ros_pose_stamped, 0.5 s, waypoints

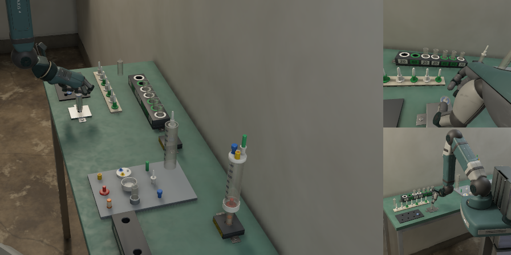R 289 -404 80, 48 -8 -87, -11 -99 3, 18, tips 17 24 107, 17 70 108, 7 44 74. Base. Camera -1209 -820 980, 83 2 -56, 6 -100 6
pose: {position: {x: 0.2891, y: -0.4036, z: 0.0804}, orientation: {x: 0.966, y: -0.052, z: 0.250, w: 0.029}}
gripper: {position: 0.0181}
thumb: {thumb_x: 0.0169, thumb_y: 0.0236, thumb_z: 0.1066}
index: {index_x: 0.0170, index_y: 0.0697, index_z: 0.1077}
middle: {middle_x: 0.0066, middle_y: 0.0436, middle_z: 0.0739}
base: {forward: 0.0000, left: 0.0000, turn_left: 0.000}

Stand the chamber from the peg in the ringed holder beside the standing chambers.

pose: {position: {x: 0.2923, y: -0.4060, z: 0.0436}, orientation: {x: 0.870, y: -0.170, z: 0.455, w: 0.087}}
gripper: {position: 0.0145}
thumb: {thumb_x: 0.0169, thumb_y: 0.0255, thumb_z: 0.1061}
index: {index_x: 0.0170, index_y: 0.0677, index_z: 0.1072}
middle: {middle_x: 0.0066, middle_y: 0.0437, middle_z: 0.0737}
base: {forward: 0.0002, left: 0.0000, turn_left: 0.000}
